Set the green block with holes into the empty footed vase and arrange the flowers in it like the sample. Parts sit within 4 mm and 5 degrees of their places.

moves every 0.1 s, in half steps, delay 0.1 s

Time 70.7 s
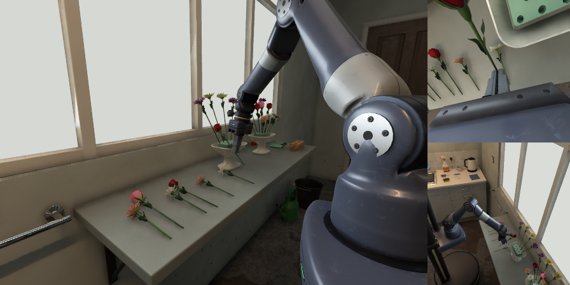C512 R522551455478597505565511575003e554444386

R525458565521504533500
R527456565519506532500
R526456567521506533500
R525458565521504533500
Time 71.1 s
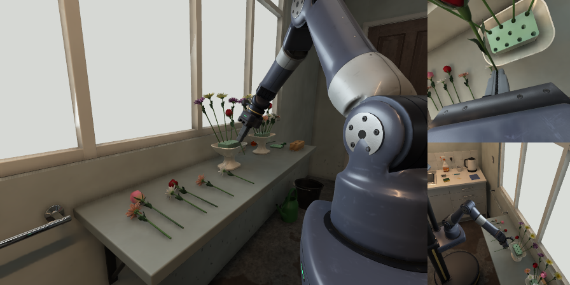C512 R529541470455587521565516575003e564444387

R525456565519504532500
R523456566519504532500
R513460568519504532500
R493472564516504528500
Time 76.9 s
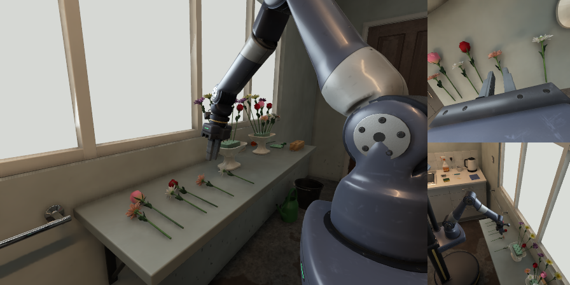C512 R496553428483598502565510575020e541440374

R446520411484496472500
R447518413484496472500
R445518413483496473500
R447518413483496473500
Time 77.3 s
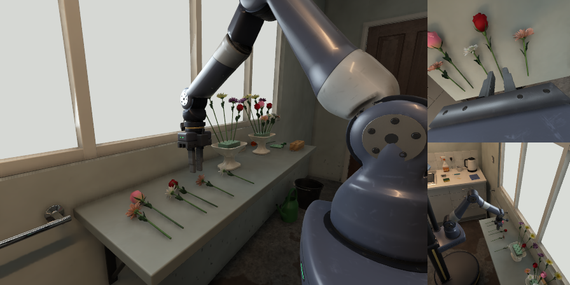C512 R484558409504599489565505576020e527444370

R448518411483496473500
R447518413485498474500
R453514424486498477500
R459512436488498482500
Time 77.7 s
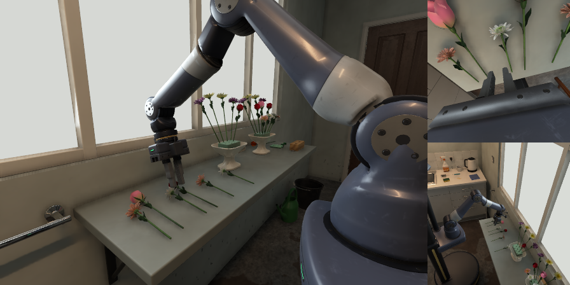C512 R472562390525594478564501577020e512454366

R474508457492498488500
R485504472494498493500
R493500486497500497500
hold
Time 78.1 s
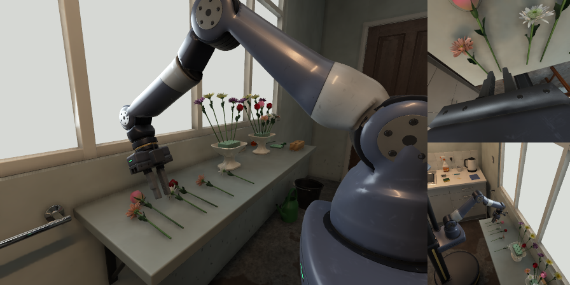C512 R465564379535589472562500578020e504461363

hold
hold
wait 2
R504498502
hold
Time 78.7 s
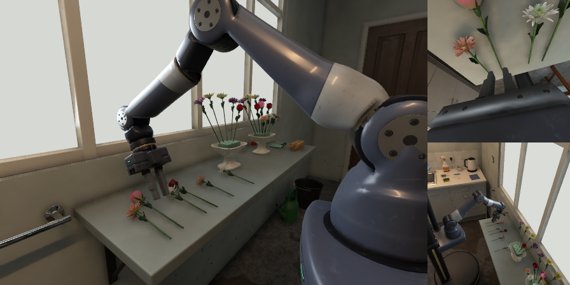C512 R465564378536589472563500578020e504461363

R504498502
hold
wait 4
R505514498
R509530495
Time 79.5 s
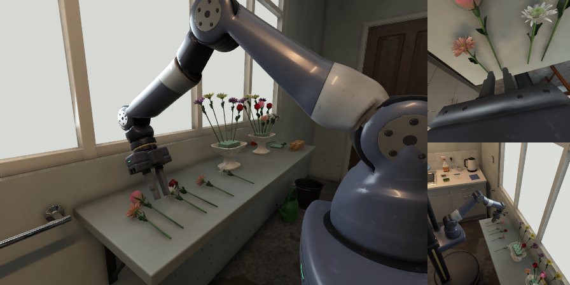C512 R465564379536589472563500578020e504461363

R509542493498500499500
R509546493
R509538495
R509530495500500500497
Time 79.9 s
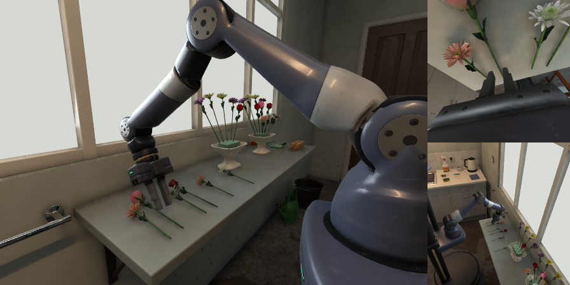C512 R467572378536589471563500578020e502465364

R506522496
R503516497499500502497
R503508499
R502500501500500500497
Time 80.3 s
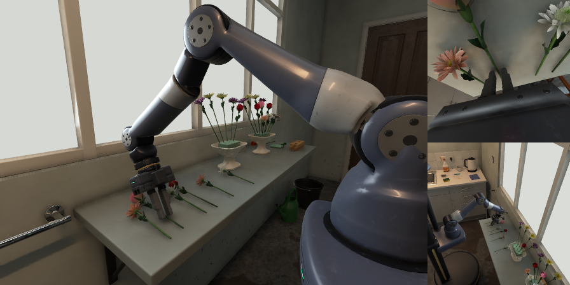C512 R468578377536589471563500578014e500468365

R502498501
R503498499502500501497
hold
R502498501500500500497
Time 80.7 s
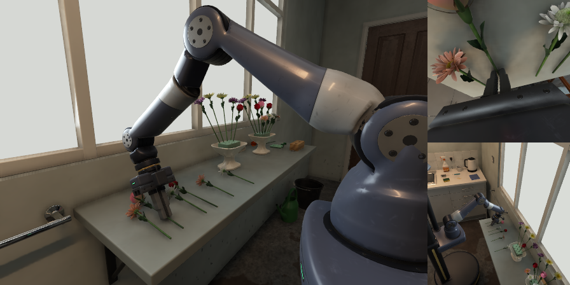C512 R468578377536589471563500578007e500468365

R502500501
R503496499
R503482499504500506500
R504462502510500513500
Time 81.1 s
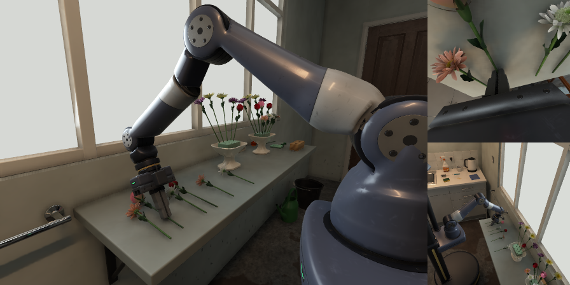C512 R468578377536589471563500578003e501468365

R512442513517500522507
R521432528522500526500
R534438553523500529500
R547452574522500526500
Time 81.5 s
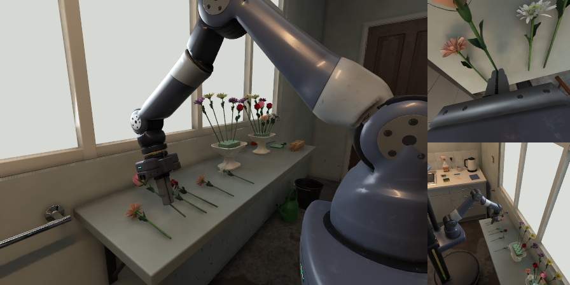C512 R470567380522596482563500578003e510452361

R553462587520500525500
R554466589521500524500
R555468592521500524500
R553468591519500523500
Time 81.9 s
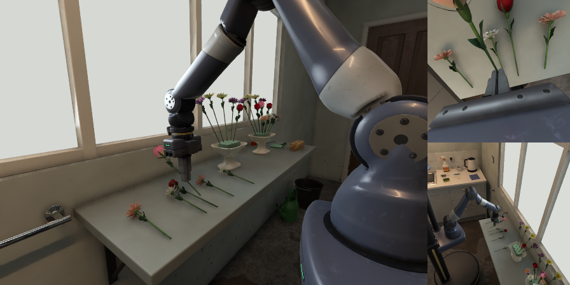C512 R481558398502600497563501578003e526440362

R553466591519500523500
R554466589521500524500
R556466590521500524500
R555466592521500524500
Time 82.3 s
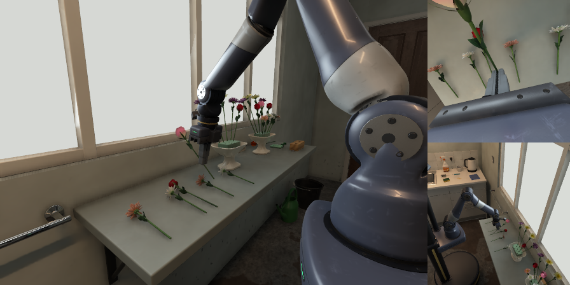C512 R492551418484598512563501578003e540435364

R553466591518500525500
R553466587519500523500
R550468583519500521500
R547470580518500520500
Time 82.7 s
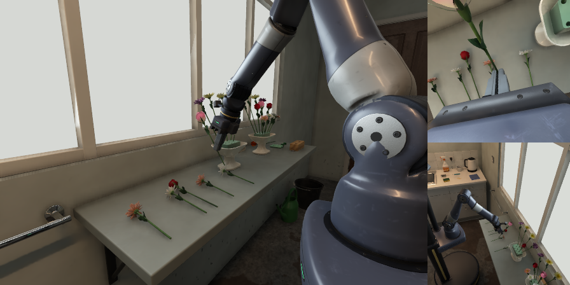C512 R504543439467591525563501578003e551433368

R548468583517498522500
R549468581519498523500
R551464586521500524500
R553462591521500524500
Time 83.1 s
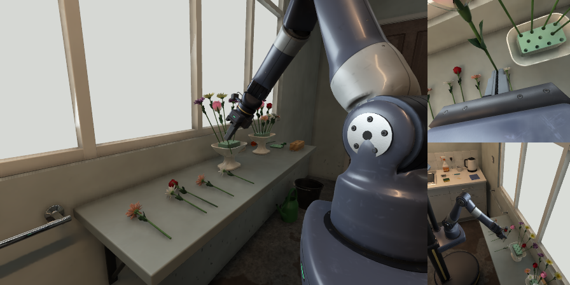C512 R515536457453580537562501578003e559434373

R551464592521500524500
R542466591520500525500
R513474583519500523500
R484486571516500519500
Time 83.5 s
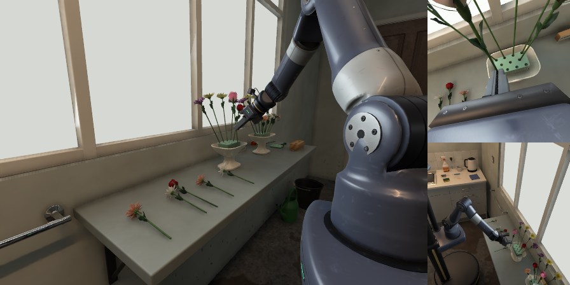C512 R526529477440564547562500579003e567440383

R471496549510500513500
R474500526506500507500
R485500509
hold
